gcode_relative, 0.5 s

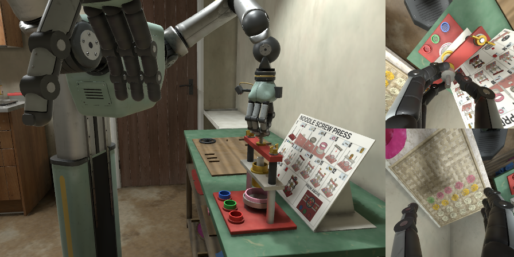R 375 -546 440, 0 0 -100, 0 100 0, 126, tips 0 -75 145, 23 74 147, 0 74 147, -23 74 147. L 475 89 270, 0 0 -100, 40 92 0, 24, tips 0 19 145, 23 -9 144, 0 -23 147, -23 -10 144. Base. Camera 556 -786 469, -32 92 -22, 94 33 -1

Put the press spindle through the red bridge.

T2 G91 G1 X1.5 Y-3.0 Z-1.0 A-0.6 B0.2 C-59.2 S9.1
